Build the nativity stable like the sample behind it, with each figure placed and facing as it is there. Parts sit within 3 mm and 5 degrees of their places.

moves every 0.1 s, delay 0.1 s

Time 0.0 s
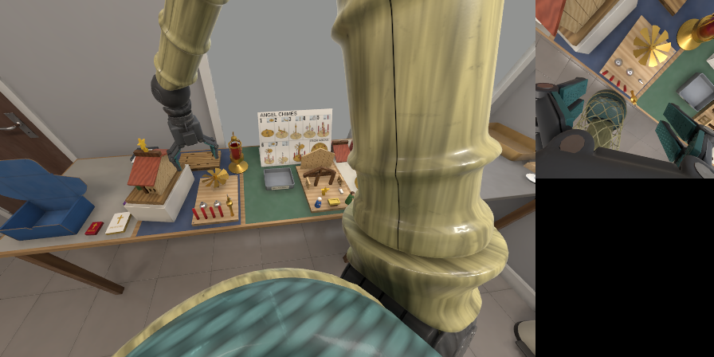C545 R441598367500600500587500550112e515461314

hold
R500498500
R500493500e500493500
R500486499e499485500
R500480499e500480500
R500475499e502478499
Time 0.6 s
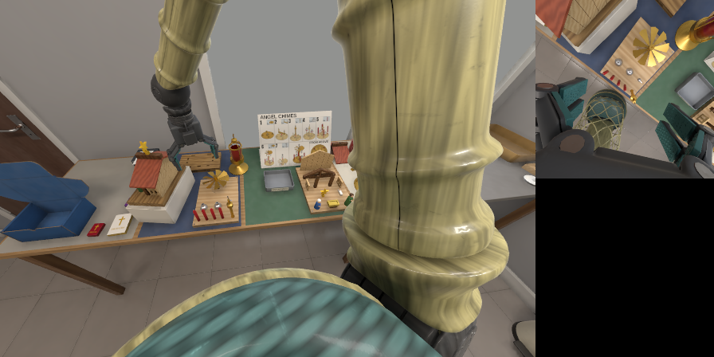C545 R441598367500600500587500550112e515462314

R500474500e502478498
R500477500e501479499
R499480500e500480500
R499480500e499480500
R500481500e499480500
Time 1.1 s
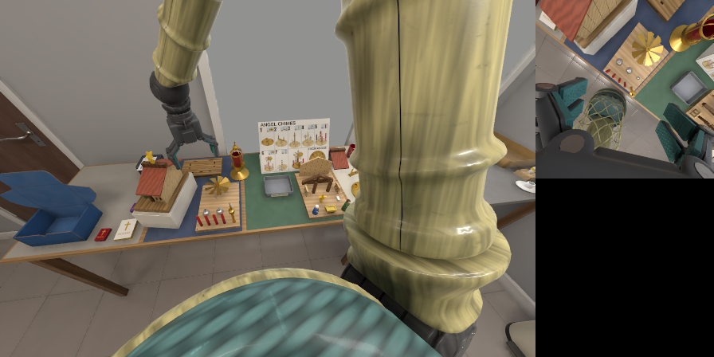C545 R441596367500600500587500550112e516461313

R500479500e500480500
R500480500e500480501
R500480500e500480501
R500481499e500480500
R500481499e499481500
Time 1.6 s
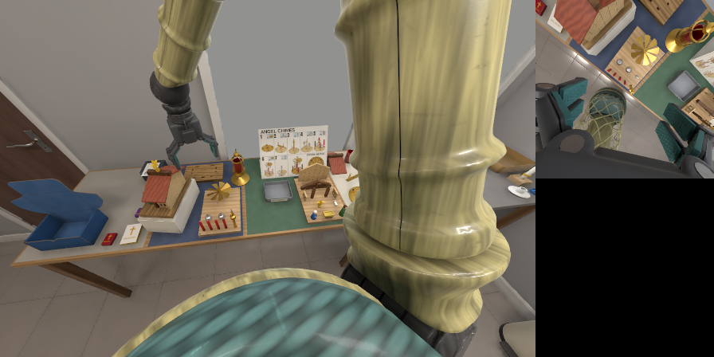C545 R441596367500600500587500550112e516461314

R500485500e497482502
R500491500e497487503
hold
hold
hold
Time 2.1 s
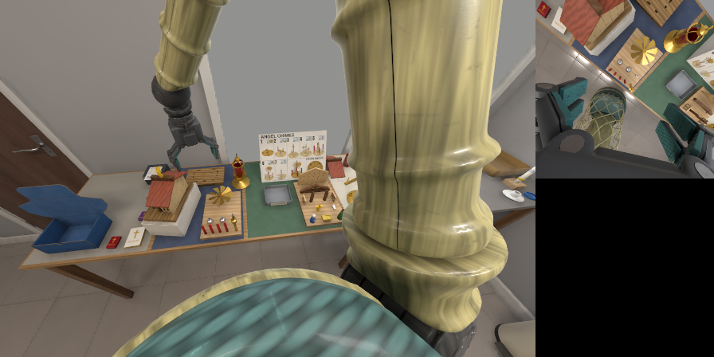C545 R441598367500600500587500550112e515461314

hold
hold
B500500503
B500500512
B500500527
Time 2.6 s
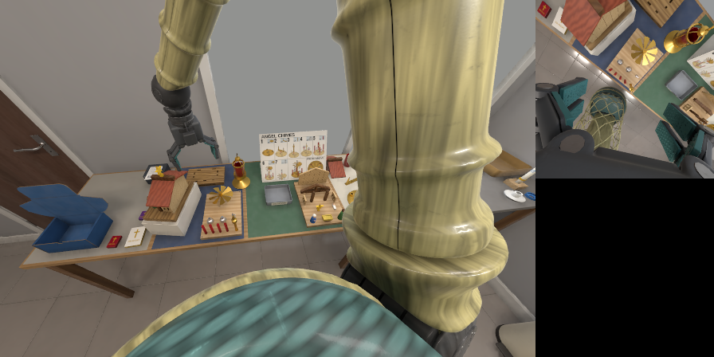C545 R441598367499600500587500550112e515461314

R497500499 B500500541
B500500553
B500500562
R499499499 B500500568
B500500571
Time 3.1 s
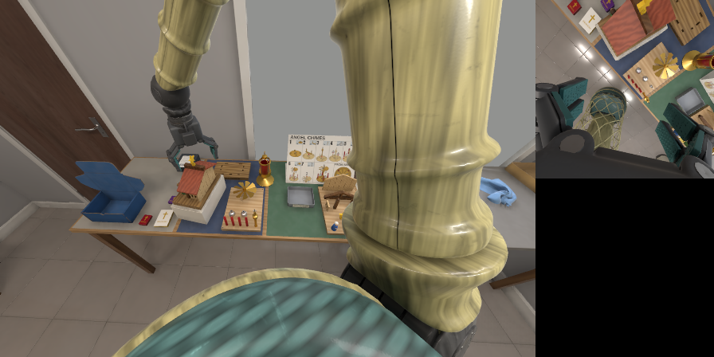C545 R441598367500600500587500550112e517461314

B500500571
B500500566
B500500559
B500500549
B500500536
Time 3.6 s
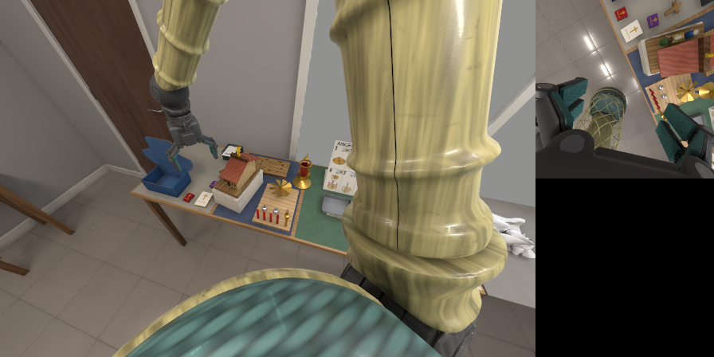C545 R441598366500600500587500550112e517461314

R502500500 B500500522
B502500508
R502499501 B509500501
B521500499
B534500499
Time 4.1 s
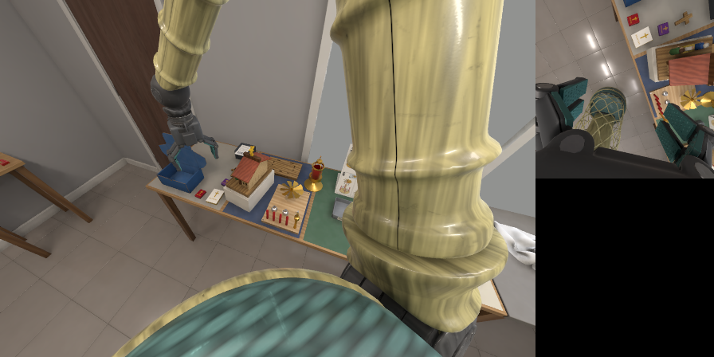C545 R441597367499600501587500550112e515461314

B544500499
B551500499
B555500499
B554500500
R500500499 B549500500
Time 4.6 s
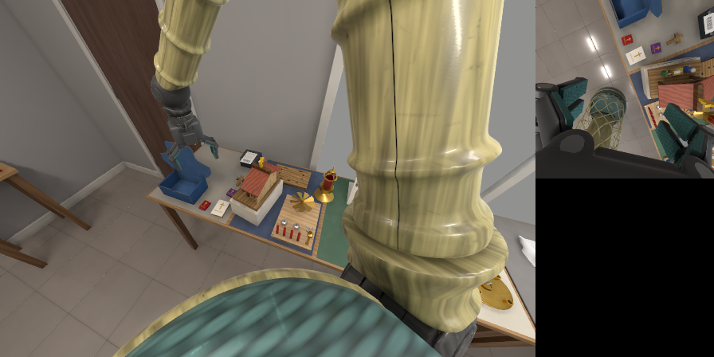C545 R441598367499600500587500550112e516461312

B541500500
B531500500
B518500500
hold
hold
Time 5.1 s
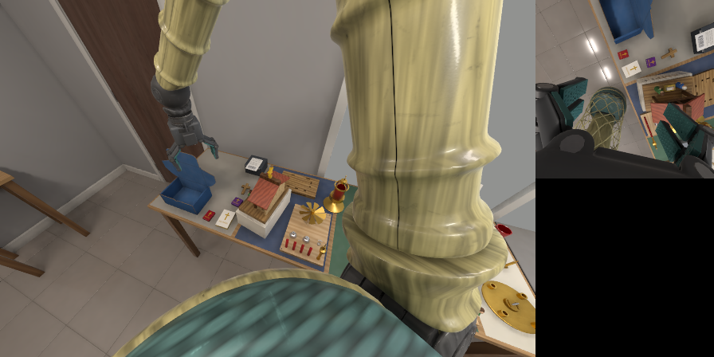C545 R441598366500600500587500550112e516461313

hold
hold
hold
B500500498
B500500491
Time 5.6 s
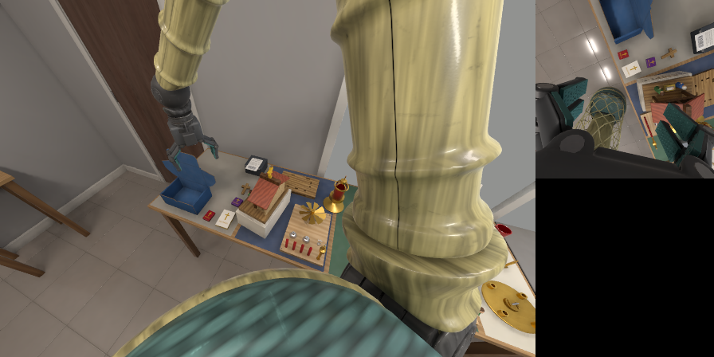C545 R441598367500600500587500550112e515461314

B500500480
B500500468
R502500501 B500500457
B500500448
B500500441
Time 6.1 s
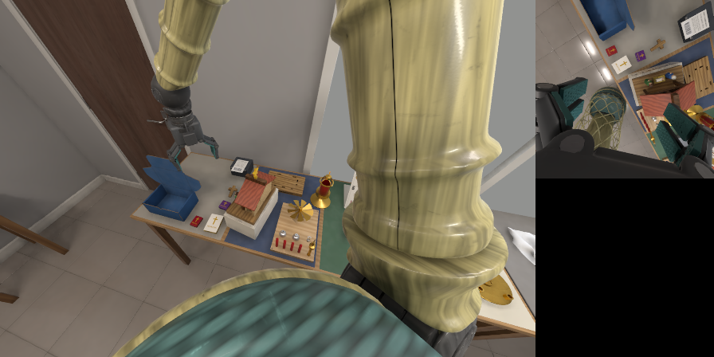C545 R441598367500600500587500550112e513461314

R501499499 B500500434
B500500428
B500500425
R501500500 B500500423
B500500422
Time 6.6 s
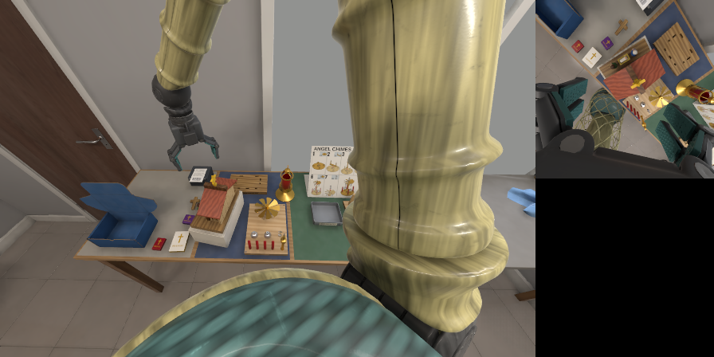C545 R442598367500600500587500550112e512460314

B500500424
B500500428
B500500432
B500500438
B500500446
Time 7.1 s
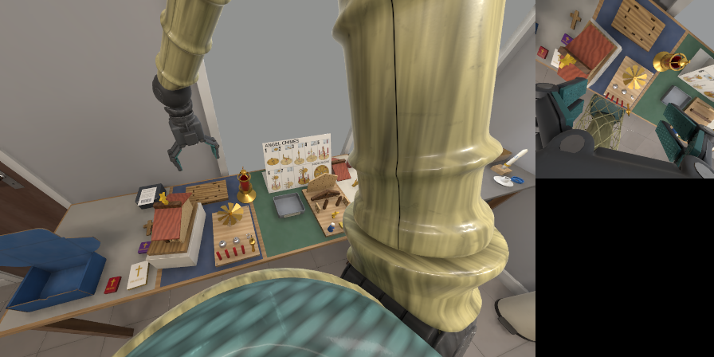C545 R442598367499600500587500550112e513461315

R498500499 B500500455
B500500465
B500500476
B500500487
R498499499
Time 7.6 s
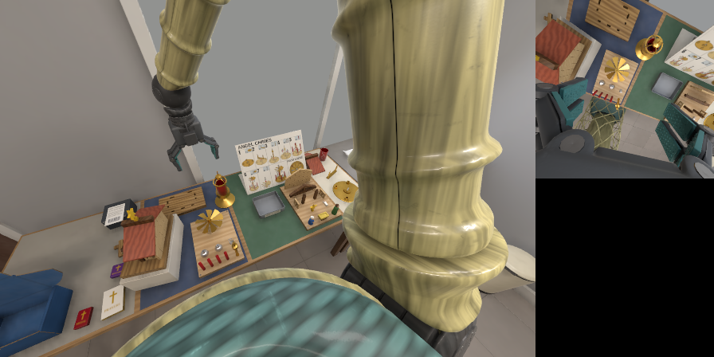C545 R441598367499600500587500550112e515461314

hold
hold
R500500500
hold
hold
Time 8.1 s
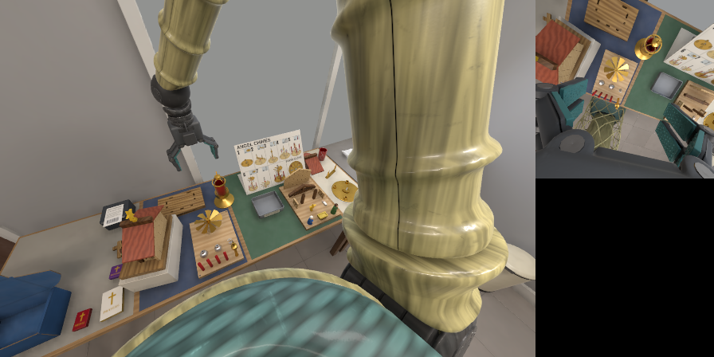C545 R441598367500600500587500550112e515461314

hold
R500493500500500500460
R502485500500499500460
R508472501500496500460
R515462504500492500500
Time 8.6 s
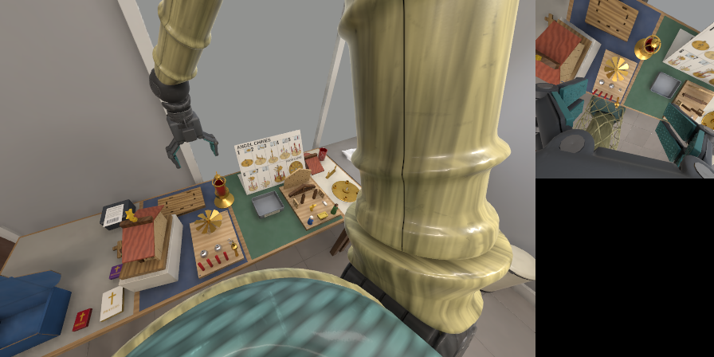C545 R442594367500600500586500551112e517460313

R528457508500483500500
R539459512500475500500
R547470516499471500460
R550483518499468499460
R550499519500467499468e563515525
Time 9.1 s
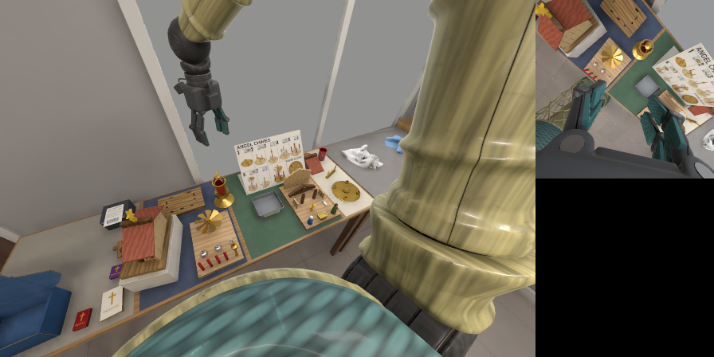C545 R461574373499600500558501582065e545456314

R549511520500467499500e560521528
R547520519500467499500e555525528
R546526518500468500500
R544531516500467500500
R542534514500467499500
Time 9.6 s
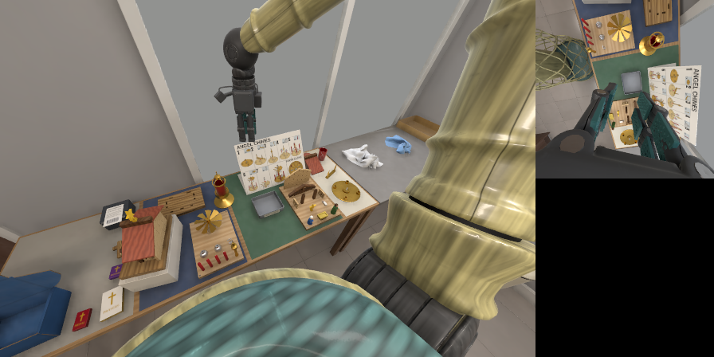C545 R487582383499600500499500600036e578468328

R541537512500467499500
R539537511500468499500
R539538510500468500500e542538517
R538539508501467500500e542540515
R538540507501467500500e539540512
